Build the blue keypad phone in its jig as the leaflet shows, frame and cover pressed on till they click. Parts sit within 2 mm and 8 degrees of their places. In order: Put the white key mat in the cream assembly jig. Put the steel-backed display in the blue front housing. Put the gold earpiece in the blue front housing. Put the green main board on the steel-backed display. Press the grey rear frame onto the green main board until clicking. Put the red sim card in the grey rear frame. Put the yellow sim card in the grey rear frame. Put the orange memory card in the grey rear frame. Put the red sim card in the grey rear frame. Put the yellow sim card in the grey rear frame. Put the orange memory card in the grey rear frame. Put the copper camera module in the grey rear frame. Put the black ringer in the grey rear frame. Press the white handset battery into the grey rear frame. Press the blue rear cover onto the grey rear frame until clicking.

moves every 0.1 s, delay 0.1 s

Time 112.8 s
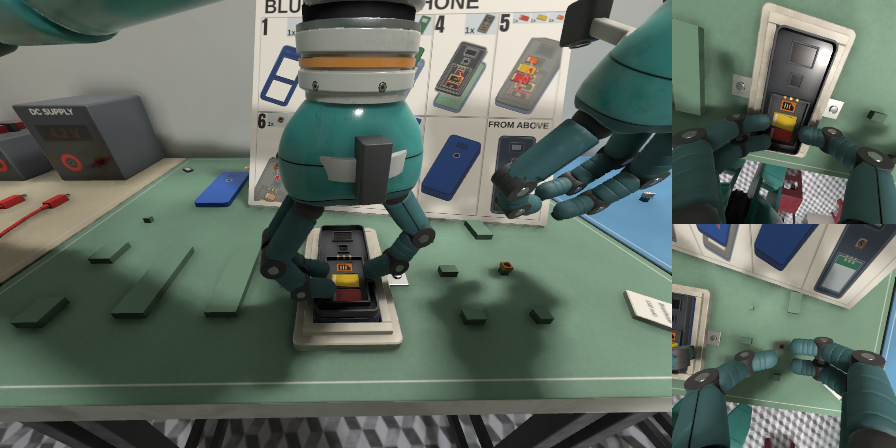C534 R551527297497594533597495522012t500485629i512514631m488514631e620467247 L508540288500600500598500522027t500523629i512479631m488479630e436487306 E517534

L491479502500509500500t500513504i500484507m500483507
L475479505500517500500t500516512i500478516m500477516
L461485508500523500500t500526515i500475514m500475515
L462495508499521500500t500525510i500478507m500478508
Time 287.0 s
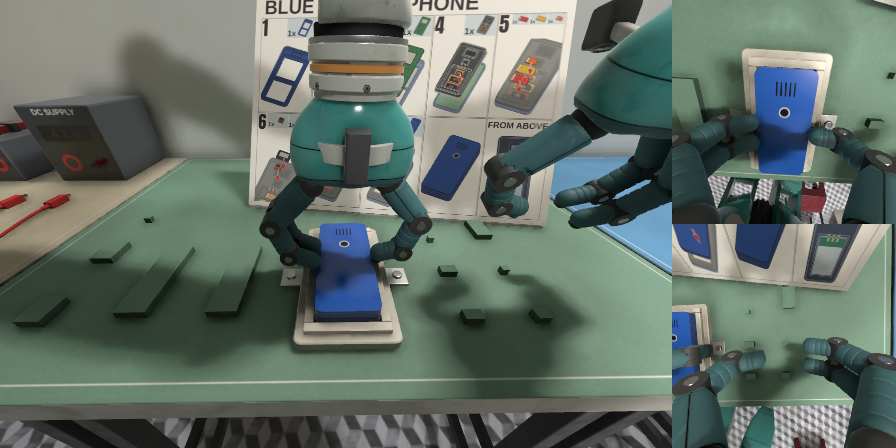C534 R551528296497595533600502502036t500473630i512526631m488526631e617448249 L508540296499600499600501503047t500532628i512468629m488468629e443451310 E517534

R500499500 L500500500
hold
L500501500
hold
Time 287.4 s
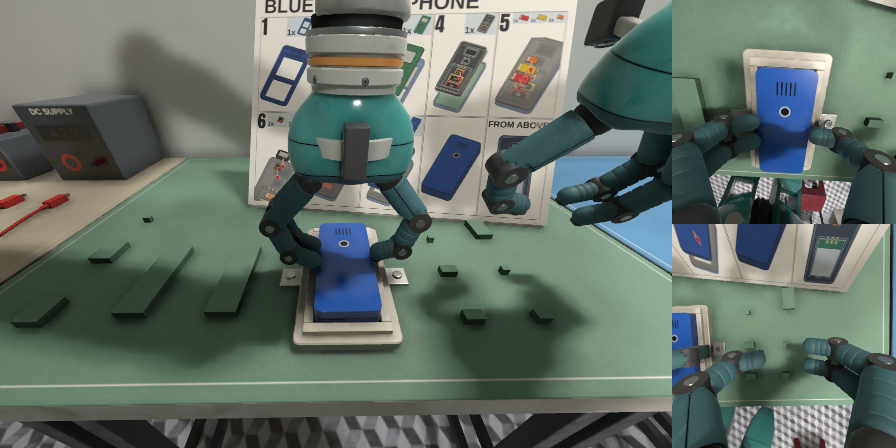C534 R551527296498594533600502502036t500473630i512526631m488526631e617448249 L508540296499600499600501503047t500532630i512469630m488469631e442451309 E517534

hold
L500504500
L500508500
L500511500
L500513500
L499515500
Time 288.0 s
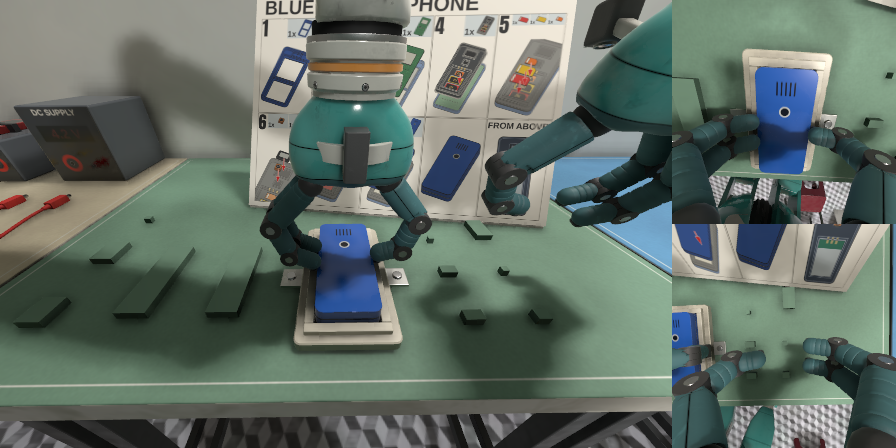C534 R551527296498594533600502502036t500473630i512526631m488526631e617448249 L508540296499600500600501503047t500532629i512468629m488468629e442451310 E517534

L499515500
L499515500
L499514500
L499510500
L499506500
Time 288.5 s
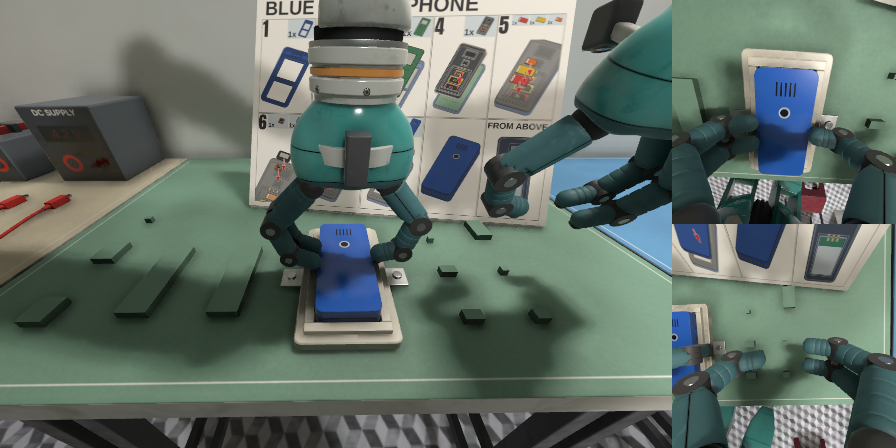C534 R551528296497594533600502502036t500473630i512526631m488526631e617448249 L508541296499600500600501503048t500532628i512468628m488468628e443452310 E517534

L499502500e499498500
L499500500
L500500500
hold
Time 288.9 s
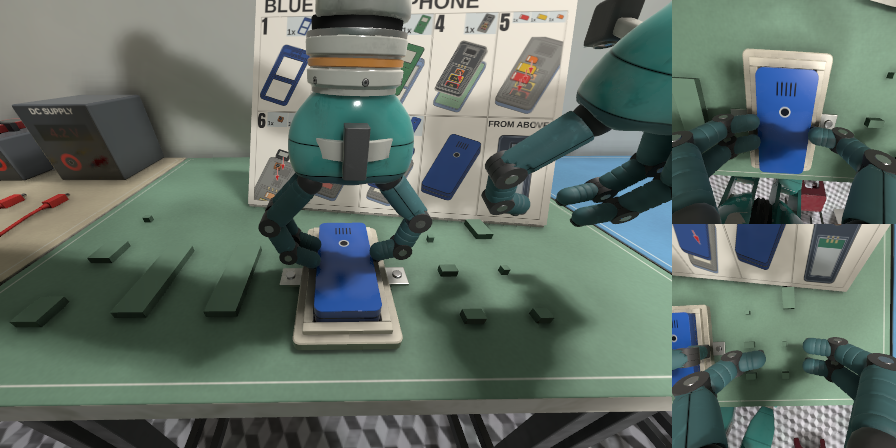C534 R551527296497594533600502502036t500473630i512526631m488526631e617448249 L508540296499600499600501503047t500533629i512469630m488469630e443450309 E517534

L500501500
hold
hold
Lt500498499i500501499m500501499
L500501500t500500499i500501500m500501500
Lt500502502i500498501m500498501
Lt500502503i500498502m500498502
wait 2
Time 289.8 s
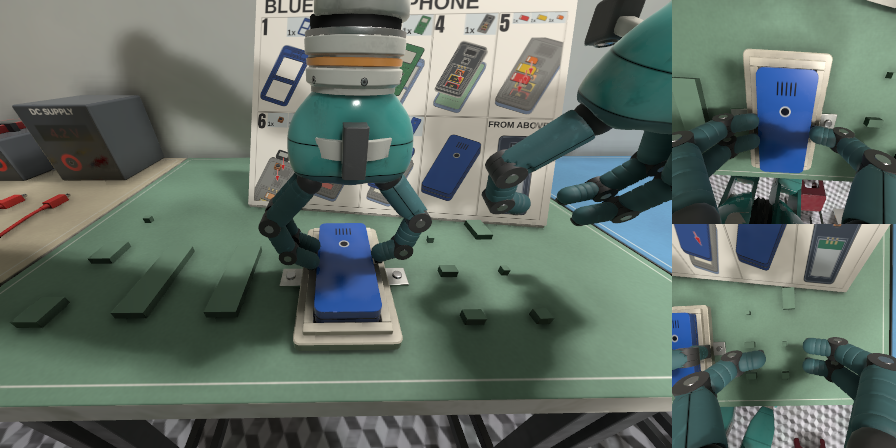C534 R551527296498594533600502502036t500473630i512526631m488526631e617448249 L508540296499600499600501503051t500535632i512467632m488467632e442450309 E517534

L500500500
hold
L500497500
L500493500
L500490500t500500499i500499501m500499501
L500490500
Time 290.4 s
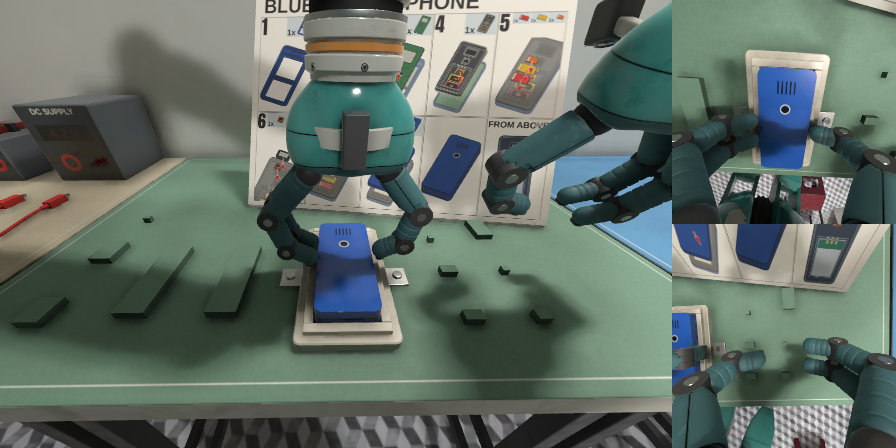C534 R551527296498594533600502502036t500473630i512526631m488526631e617448249 L508538296499600499600501503051t500535633i512467632m488467632e442449309 E517534

L500493500
hold
hold
hold
L492494501
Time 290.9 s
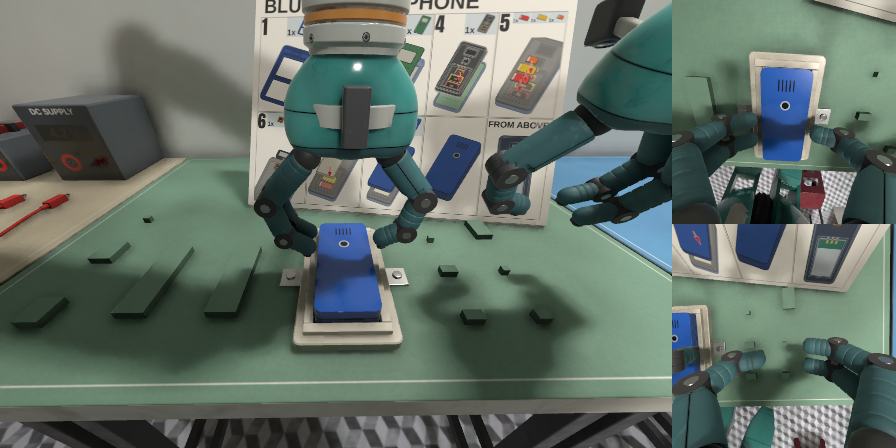C534 R551527296498594533600502502036t500473630i512526631m488526631e617448249 L508535296499600499600501503052t500535632i512466633m488466633e441447309 E517534

L483488502501500500500
L473481504
L465477505502500500500
L460476505502500500500e456481485
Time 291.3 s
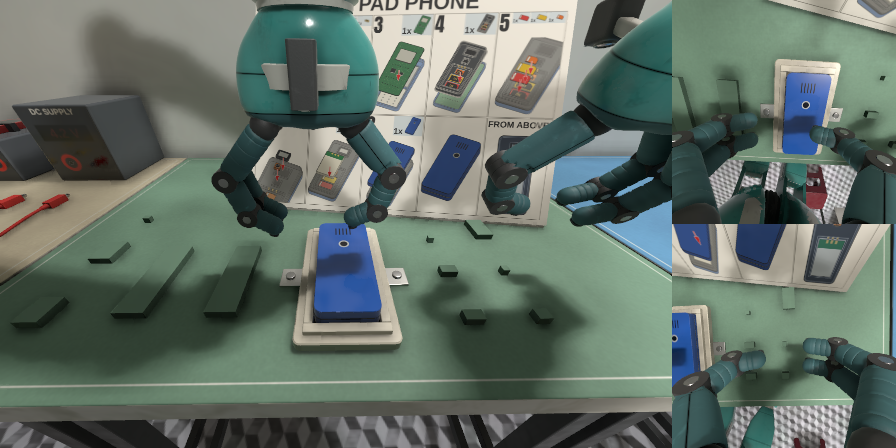C534 R551527296497594533600502502036t500473630i512526631m488526631e617448249 L499529297500600501600500503052t500535632i512466633m488466633e433444307 E517534

L457479505502500500500e454483481
L456483506
L454488506501500501500
L452493507502500501500
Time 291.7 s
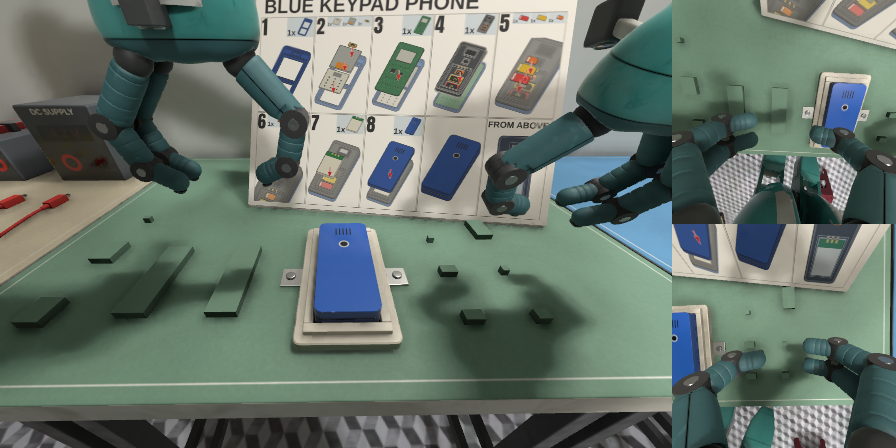C534 R551527296497594533600502502036t500473630i512526631m488526631e617448249 L482521299500600503600500503052t500535632i512466633m488466633e412437299 E517534

L452499507502500501500
L453504506502500500500
L453509506502500500500
L456514506502500501500
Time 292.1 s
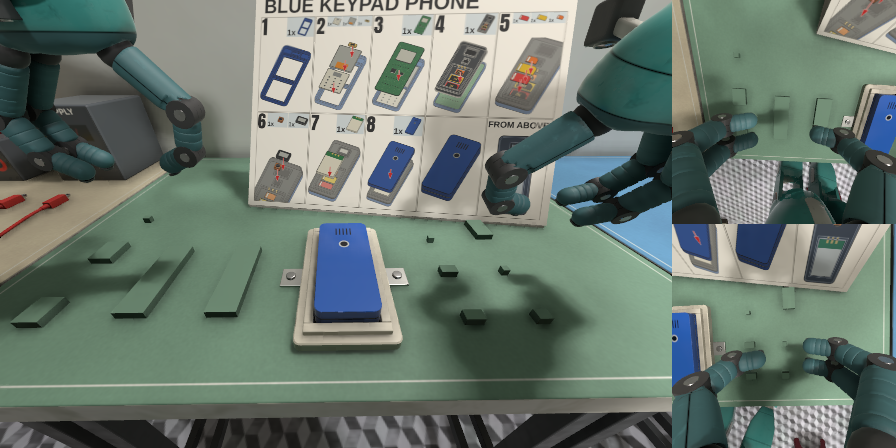C534 R551527296497594533600502502036t500473630i512526631m488526631e617448249 L461519302500600507600500503052t500535632i512466633m488466633e392438285 E517534

L460516506502500501500
L468514505
L477510503501500500500
L488506501
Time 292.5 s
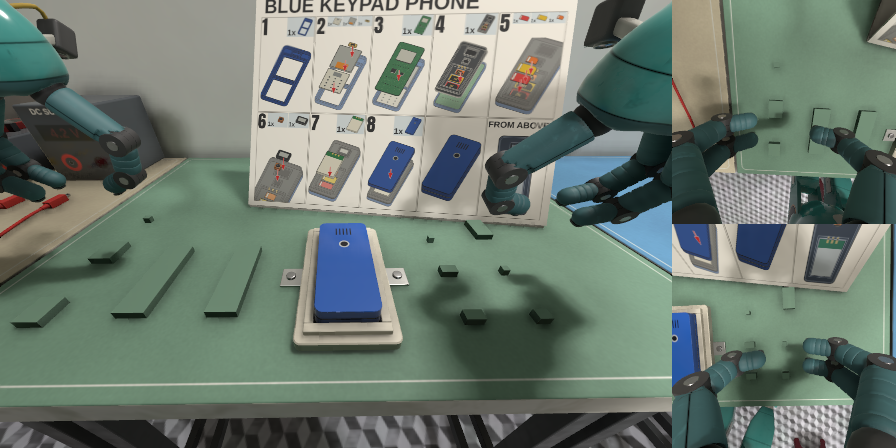C534 R551527296497594533600502502036t500473630i512526631m488526631e618448249 L444526304500600509600500503052t500535632i512466633m488466633e380441272 E517534

hold
hold
hold
hold
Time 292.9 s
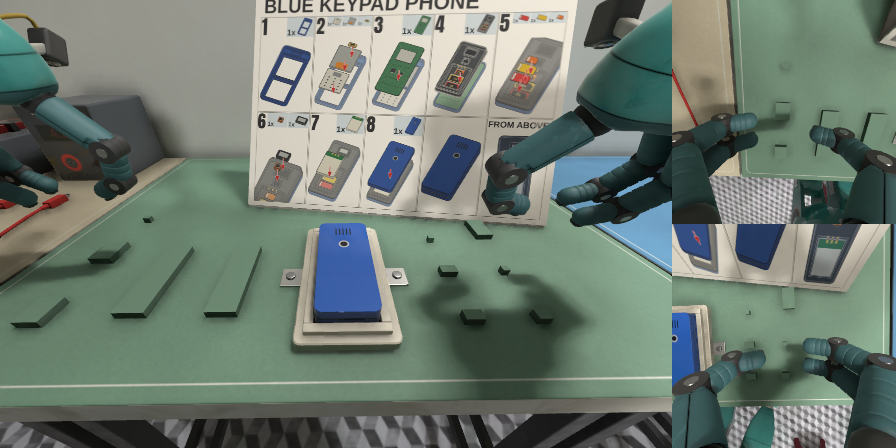C534 R551527296497594533600502502036t500473630i512526631m488526631e617448249 L441527304499600510600500503052t500535632i512466633m488466633e378441270 E517534

L500500500
hold
hold
hold
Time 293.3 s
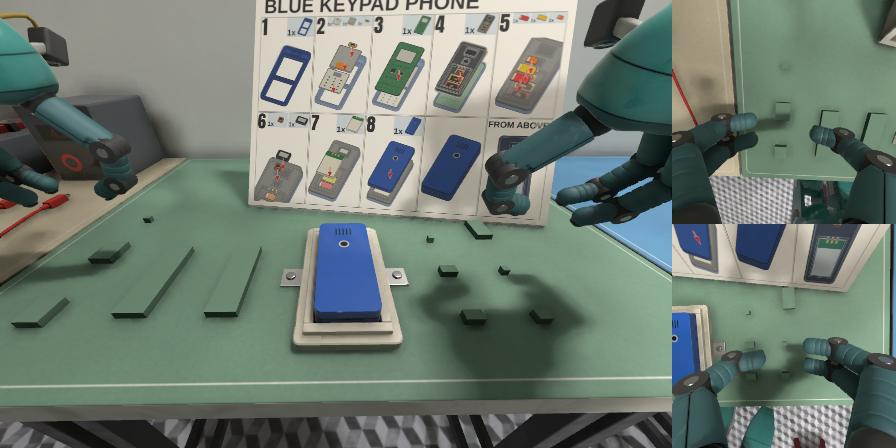C534 R551527296498594533600502502036t500473630i512526631m488526631e617448249 L441527304499600510600500503052t500535632i512466633m488466633e378441270 E517534

hold
hold
hold
hold
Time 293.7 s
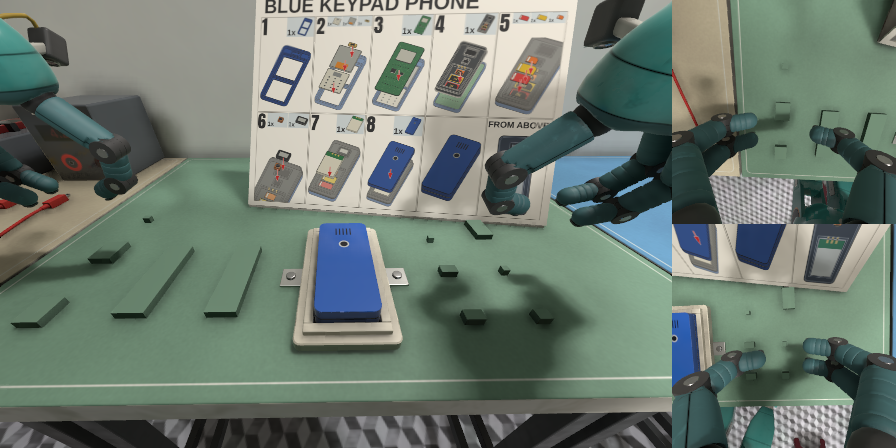C534 R551527296498594533600502502036t500473630i512526631m488526631e617448249 L441527304499600510600500503052t500535632i512466633m488466633e378441270 E517534

done
